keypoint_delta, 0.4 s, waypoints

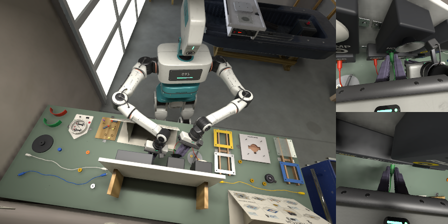R -60 1039 287, -33 90 -27, -94 -31 11, 13. L 99 920 269, -49 74 -47, -86 -50 11, 13. Base. Camera 1112, 5 85 53, 100 -6 0

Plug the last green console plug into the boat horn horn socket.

R496500484488494492513502490 L503503485512503492490490494
